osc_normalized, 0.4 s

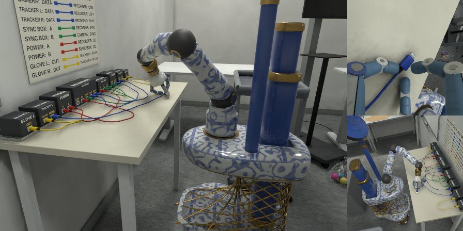R 358 -180 811, -25 -54 -80, -95 -2 31, 23, tips 0 -20 133, 17 9 133, -16 10 133. Base. Camera 74 1070 1156, 18 -92 -35, -98 -19 1

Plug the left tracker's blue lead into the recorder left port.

[0.001, -0.007, -0.017, -0.003, 0.000, -0.005, 0.70, 0.000, 0.019, 0.000, -0.013, -0.008, 0.000, 0.012, -0.006, 0.001, 0.000, 0.000, 0.000]
